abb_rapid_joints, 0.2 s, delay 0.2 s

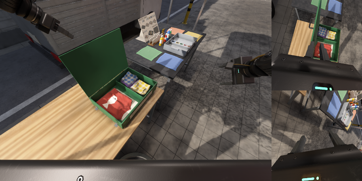R joints 124 75 -114 127 -70 -17 46, 509 -450 1180, 60 -3 -80, 80 7 60, 79. L joints 133 47 -124 88 -48 26 -75, 652 332 1314, 47 -40 -79, -61 -79 4, 20. Torso joints 852. Base. Head 0 52. Camera 125 1 1540, 62 0 -79, 0 -100 0
T_ROB_R: MoveAbsJ [124.3,74.5,-113.6,126.9,-70.3,-17.2,45.7], vmax, fine, tool0;
T_ROB_R: g_MoveTo 78.9;
T_ROB_L: MoveAbsJ [132.6,47.4,-124.0,87.9,-48.1,26.2,-75.1], vmax, fine, tool0;
T_ROB_L: g_MoveTo 19.6;
Set_torso [851.6];
Set_base [0.0,0.0,0.0];
Set_head [0.0,52.0];

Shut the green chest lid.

T_ROB_R: MoveAbsJ [124.3,74.4,-113.6,126.9,-70.3,-17.2,45.9], vmax, fine, tool0;
T_ROB_L: MoveAbsJ [131.6,46.3,-124.1,85.8,-47.7,26.9,-75.7], vmax, fine, tool0;
Set_base [0.2,0.0,0.0];
